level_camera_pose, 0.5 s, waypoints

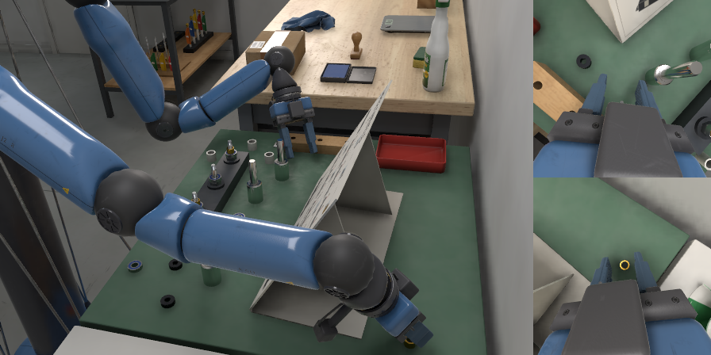R 177 628 543, 50 82 26, 47 0 -88, 40. L 42 629 1092, 18 82 -53, -95 0 -32, 50. Base. Camera 669, -4 54 84, 100 7 0
R544657386550582526547500412040 L510657523518582447405500468050 B500500500

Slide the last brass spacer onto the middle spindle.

R544662385550583526547500412000
